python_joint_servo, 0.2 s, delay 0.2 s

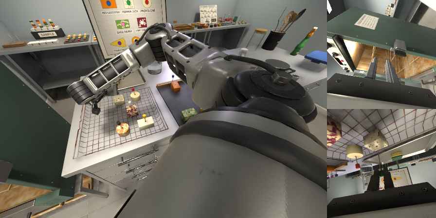R joints 93 32 -113 97 -139 101 -56, 549 -270 114, 50 -68 -53, 81 59 0, 12. L joints 7 63 -57 142 124 69 4, 398 215 140, 100 0 0, 0 0 -100, 22. Torso joints 470. Base. Head -54 48. Camera 88 -63 442, 40 -54 -74, -80 -59 0
right.servo_j([1.625, 0.552, -1.968, 1.695, -2.423, 1.759, -0.985])
right.gripper.move(0.012)
left.servo_j([0.123, 1.101, -0.996, 2.472, 2.170, 1.212, 0.075])
left.gripper.move(0.022)
torso.move(0.470)
base.move(0.000, 0.000, 0.000)
head.move(-0.934, 0.833)

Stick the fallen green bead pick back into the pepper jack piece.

right.servo_j([1.601, 0.542, -1.978, 1.676, -2.440, 1.742, -0.968])
right.gripper.move(0.000)
left.servo_j([0.122, 1.102, -0.996, 2.471, 2.169, 1.211, 0.077])
